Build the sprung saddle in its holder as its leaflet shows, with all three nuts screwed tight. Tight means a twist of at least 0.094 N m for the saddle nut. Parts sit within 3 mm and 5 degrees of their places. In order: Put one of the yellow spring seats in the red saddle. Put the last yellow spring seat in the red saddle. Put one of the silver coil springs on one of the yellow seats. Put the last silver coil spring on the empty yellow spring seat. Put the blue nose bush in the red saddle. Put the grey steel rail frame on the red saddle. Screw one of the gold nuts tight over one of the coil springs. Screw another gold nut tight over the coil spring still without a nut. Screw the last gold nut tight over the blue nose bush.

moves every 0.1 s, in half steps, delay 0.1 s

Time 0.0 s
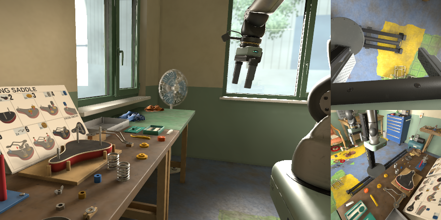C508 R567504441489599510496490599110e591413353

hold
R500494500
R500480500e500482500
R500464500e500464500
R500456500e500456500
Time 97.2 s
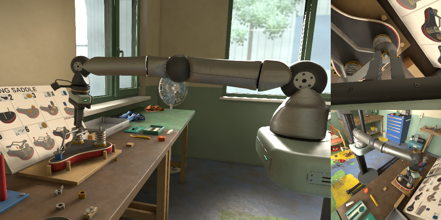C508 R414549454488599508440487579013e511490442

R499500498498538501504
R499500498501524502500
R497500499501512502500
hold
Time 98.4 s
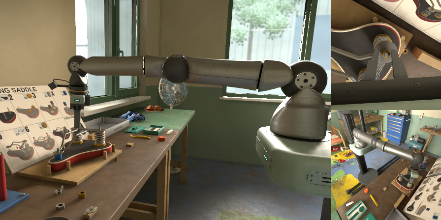C508 R414549454490599510467487594019e509491437

hold
R501494502
R500484500
R500480500
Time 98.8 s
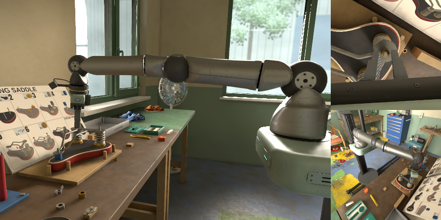C508 R414548454490599510467487594019e510491438

R500482500
R500486500502476499500
R500492500505432494500e502502503
R500498500510402490500e498506501
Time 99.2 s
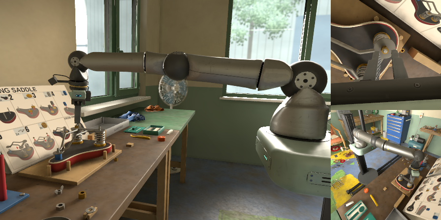C508 R414544454490599510454487588019e510489438

R499502498512394489500
R501500502512392489500
R500500500511392488500
R500500500509392489500
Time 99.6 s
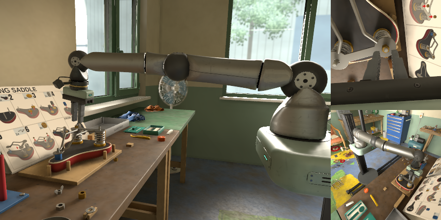C508 R414545454490599510404488526019e510489438

R501500497509392489500
R501500502512392489500
R499500498512392489500e502506503
R501500502510392490500
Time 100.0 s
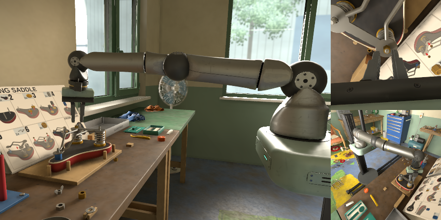C508 R414545454490599510415497447019e510489438

R501502502509392489500
R500500500511392488500
R499500498512392489500
R500500500512392489500
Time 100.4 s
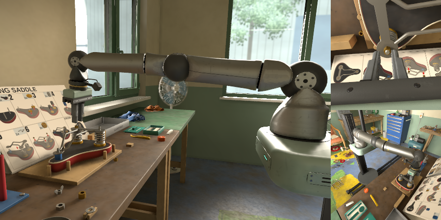C508 R414545454490599510482508402019e510490438

R501500502512394489500
R499500498510400490500
R500500500510404490500e499506503
R504500512507422493500
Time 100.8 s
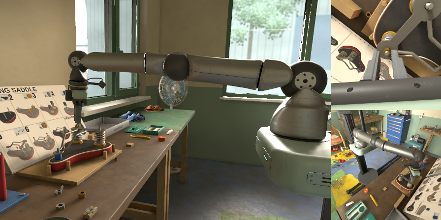C508 R414545454490599510557514419019e510489438

R508500533503450498500
R512508553501470502500
R515528560500476500500
R511546555500472500504
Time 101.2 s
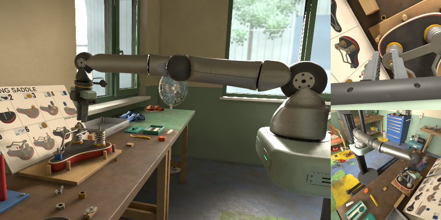C508 R416546462488599509582515445019e513489445

R510554542499468503500
R508556533499468503500
R506558530499470503500
R505550525499476503500
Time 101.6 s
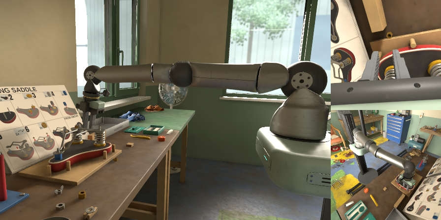C508 R418558471485599505593516466023e516495452

R506538520501482502500
R502522513501488502500
R501510504
hold
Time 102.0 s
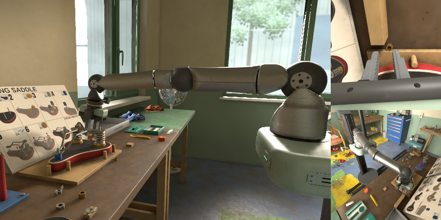C508 R419565475484599504596517478023e517500454

R500500500
hold
R500512500
R498534501
R498544501
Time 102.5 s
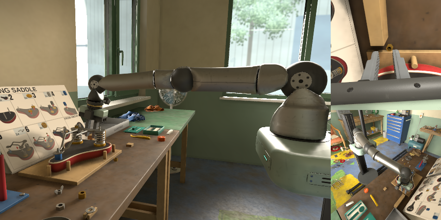C508 R419566475483599504596517477023e517500454

R500536500
R500526500
R500524500
R499518498
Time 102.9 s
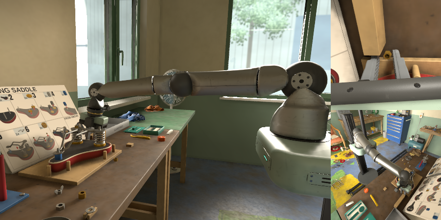C508 R419574475483599504596517477023e516505452

hold
hold
hold
R501500502
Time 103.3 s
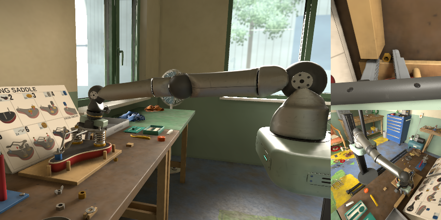C508 R419576475483599504596517477023e515506451

hold
R500500500500500500497
hold
R500500500500500500497
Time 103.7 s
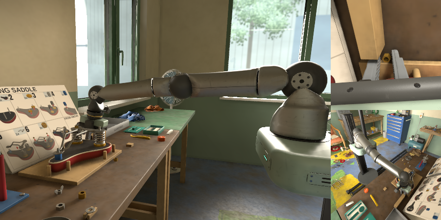C508 R419576475483599504596517477020e516506451

hold
R500500500500500500497
hold
R500500500500500500497
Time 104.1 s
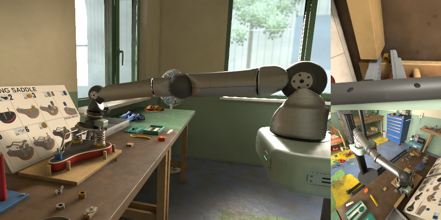C508 R419577475483599504596517477015e516506451

hold
R503498501499500498497
R508494502e506502513
R519492499499500496500e517496532
R535496498499500491500
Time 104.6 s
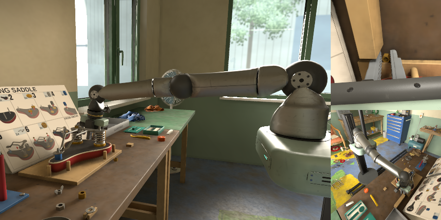C508 R420576475484599503596516477014e516506452

R546500500497500485500
R552498513496500483500
R548500520497500485500
R539500524496500488500
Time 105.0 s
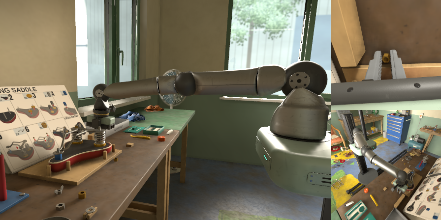C508 R430575477495600501597505477014e521504460

R524502517496500491500
R513506508
R506508501501500497510
hold
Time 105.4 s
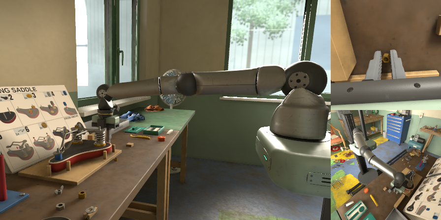C508 R435576480500600500597500477014e523504463

R500500500500500500500
hold
hold
hold
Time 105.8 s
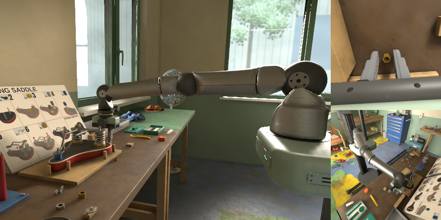C508 R435576480500600500597500477024e523504463

R500500500500490500500
R499500498500480500500
R499500496500474500500
R499500496500470500500
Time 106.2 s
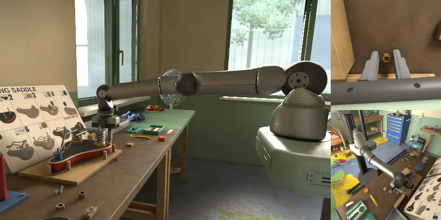C508 R435576480500600500599500487024e523504462

R501500497500466500500
R501500497500466500500e505506504
R499500498500470500500
R499502498500474500500
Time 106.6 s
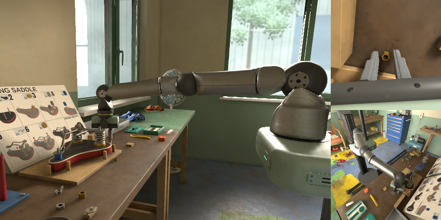C508 R435576479500600500599500512024e523504463

R499502496500480500500
R501500497500488500500
R500500500500494500500
hold
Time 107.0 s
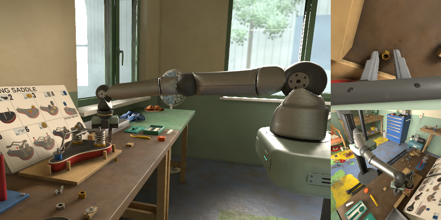C508 R435576478500600500597500525024e523505463

hold
hold
R500500500500500500493
hold
R500500500500500500493
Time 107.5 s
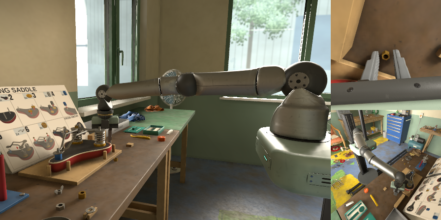C508 R435577479500600500597500525017e523505463

hold
R500500500500500500496
hold
R501486497500500500496
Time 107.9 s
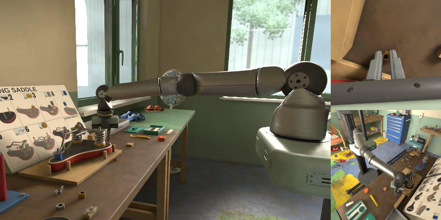C508 R435577479500600500597500525012e523505463

R501460494500498500500
R502434489500492500500
R502414479500486500500e513454515
R504404471500482500500e512448514
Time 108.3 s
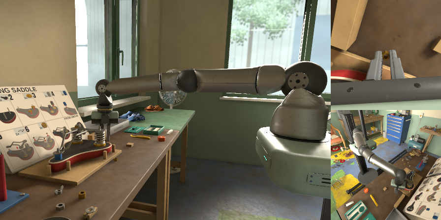C508 R435569477500600500596500528012e524500465

R505402465500482500500e511446509
R507408454500480500500e510452508
R509422436499478498500
R511440424499480498500
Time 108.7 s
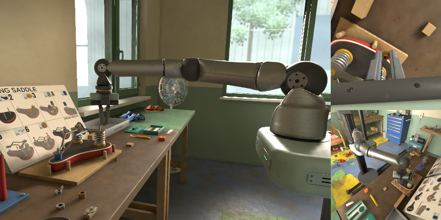C508 R436548469500600501591500541012e527488467

R512460419500482500500
R510478430498486501500
R507492447497490499500
R505498468499494498500
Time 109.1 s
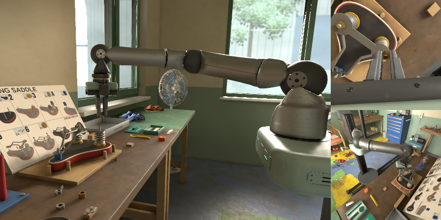C508 R439538453499600500585500553012e528481467

R503500486
hold
R500500500
hold
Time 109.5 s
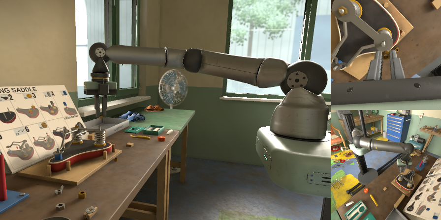C508 R439538448500600500583500555012e528481467

R500500500500476500500e498510501
R500500500500432500500
R498500501500404500500e501510502
R500500500500402500500
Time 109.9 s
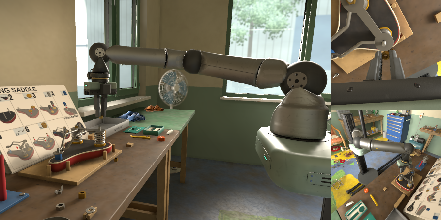C508 R439538448500600500560500580012e528482467

R500502500500412500500
R500500500500426500500e501506502
R500500500500450500500
R500502500500478500500
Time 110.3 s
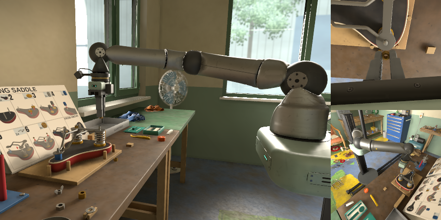C508 R439538448500600500503500600012e527483467

R500500500500494500500
hold
hold
R496516501
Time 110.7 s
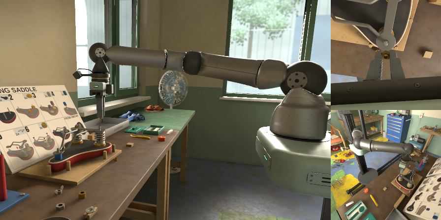C508 R439538448500600500497500600012e527483467

R490532500
R492534498
R496524498
R498518501
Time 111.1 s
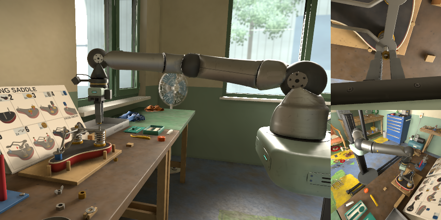C508 R438544448500600500497500600012e526486466

R500516500
R500514500
R500510500e502514503
R500510500
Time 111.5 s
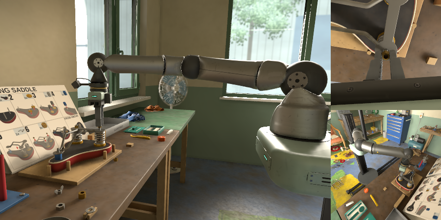C508 R438547448500600500497500600012e526487466

R500510500
R500508500
hold
hold
R500502500500546500500
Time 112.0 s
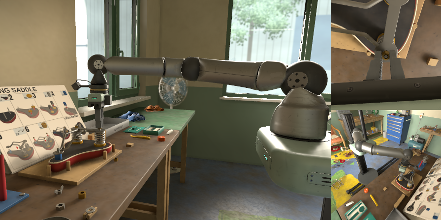C508 R438548448500600500497500600012e526489467

R500502500500592500500e503494501
R500502500500608500500
R500502500500608500500e500498500
R500502500500610500500
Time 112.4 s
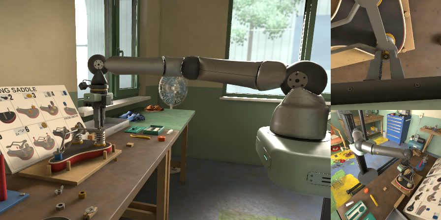C508 R438548448500600500550500587012e526488467

R500502500500610500500e500498500
R500502500500610500500
R500502500500608500500e499492498
R500502500500608500500e500496500
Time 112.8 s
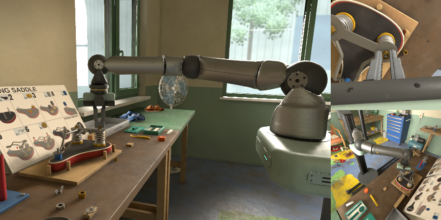C508 R438548448500600500598500522012e526487467

R500502500500610500500
R500502500500610500500e499494498
R502502499500608500500
R502502499500608500500e503494501
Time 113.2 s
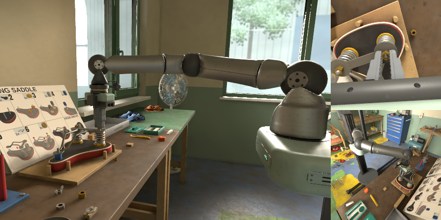C508 R438548448500600500582500443012e526485466

R500502500500610500500
R500502500499610498500e497494495
R500502500499610498500
R500502500500608500500e501490497
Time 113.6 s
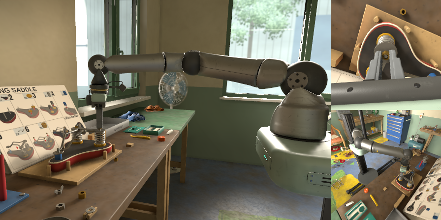C508 R438548448500600500513500401012e526483466

R500502500500608500500
R500500500500610500500e502492499
R500500500500610500500
R500500500500608500500e501492497
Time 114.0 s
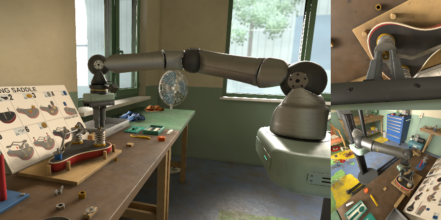C508 R438548448500600500435500424012e526481465

R500500500500610500500
R500500500500610500500e499488496
R500500500500608500500
R500500500500600500500e499490496
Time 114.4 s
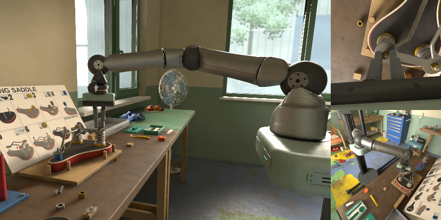C508 R438548448500600500400500496012e526478464

R500500500500588500500
R500500500500568500500
R500500500500548500500
R500500500500526500500
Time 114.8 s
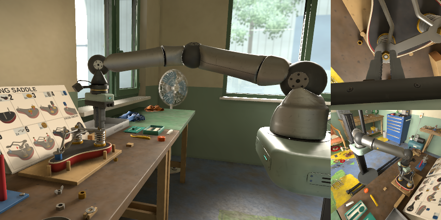C508 R438548448500600500418500558012e526476463

Re499504503
hold
R500500500500500500500
R500500500500500500515
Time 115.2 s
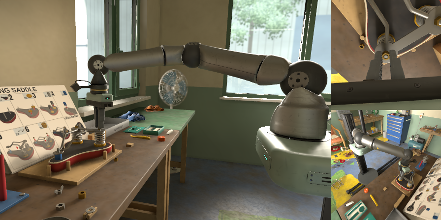C508 R438548448500600500426500567012e526476463

R500500500500500500506
hold
hold
R500500500500492500500
